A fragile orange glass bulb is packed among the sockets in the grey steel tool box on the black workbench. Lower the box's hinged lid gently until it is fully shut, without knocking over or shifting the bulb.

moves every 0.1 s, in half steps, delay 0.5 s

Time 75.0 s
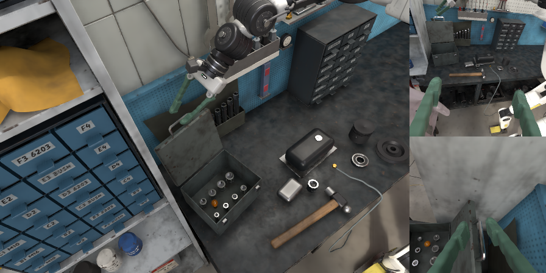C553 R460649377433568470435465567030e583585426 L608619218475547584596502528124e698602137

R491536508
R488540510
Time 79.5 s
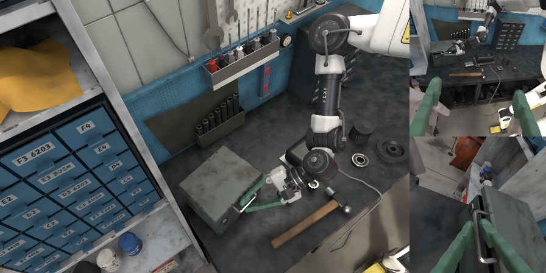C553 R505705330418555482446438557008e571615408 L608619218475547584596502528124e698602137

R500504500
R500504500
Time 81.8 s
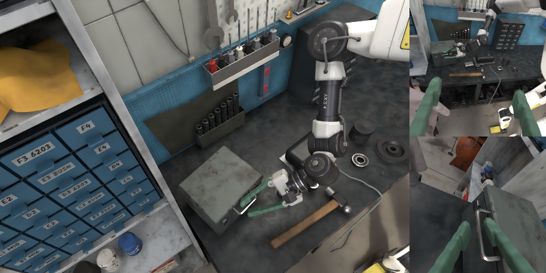C553 R507707329418554482446437556024e571617407 L608619218475547584596502528124e698602137

R529456505491500494535
R519470504494498494500
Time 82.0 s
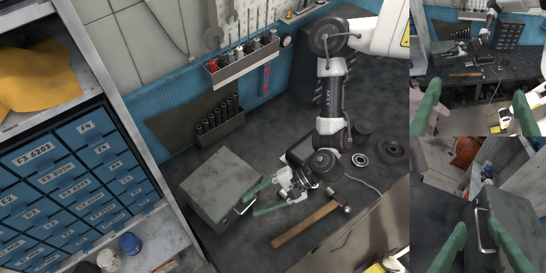C553 R512703331419555481445440558053e574613411 L608619218475547584596502528124e698602137

R509482503
hold
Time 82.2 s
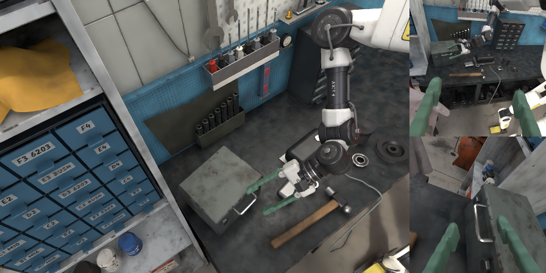C553 R518698332421558479443444560081e576608416 L608619218475547584596502528124e698602137

hold
R499500498
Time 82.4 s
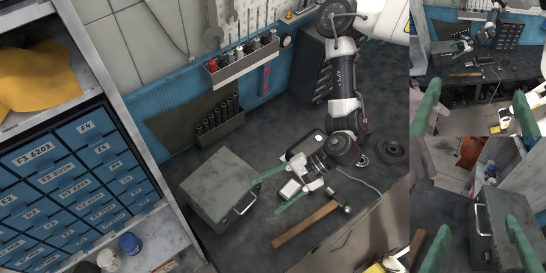C553 R521694333422559478442447562103e577606418 L608619218475547585596502528124e698602137

hold
hold
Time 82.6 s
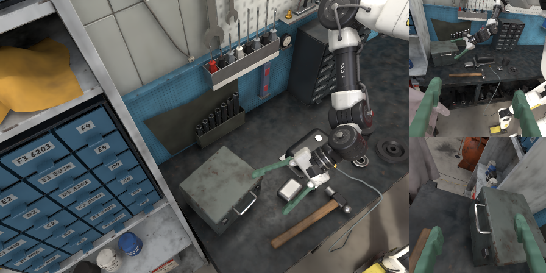C553 R524690333424560476441449563124e579602420 L608619218475547584596502528124e698602137

hold
hold
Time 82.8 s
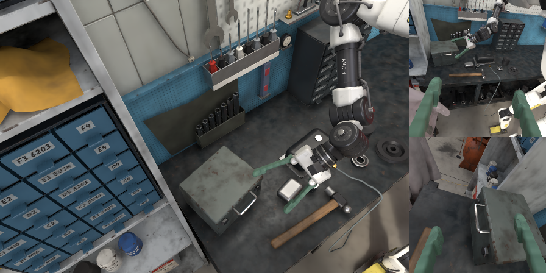C553 R524689334424560476440450563124e579602421 L608619218475547584596502528124e698602137

hold
hold
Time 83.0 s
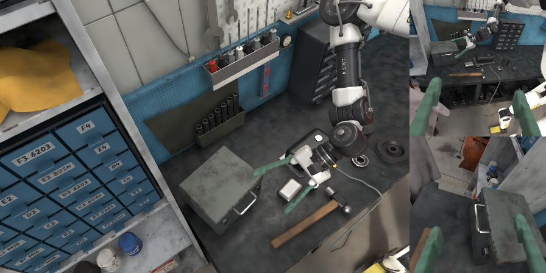C553 R524689333424560476440450563124e579602421 L608619218475547584596502528124e698602137

hold
hold
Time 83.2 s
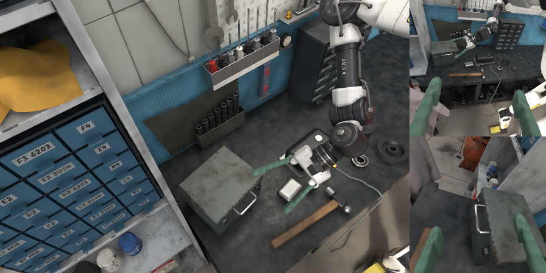C553 R524689333424560476440450563124e579602421 L608619218475547584596502528124e698602137

hold
hold
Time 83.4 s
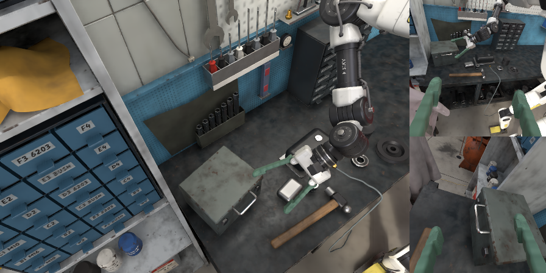C553 R524689333424560476440450563124e579602421 L608619218475547584596502528124e698602137

done
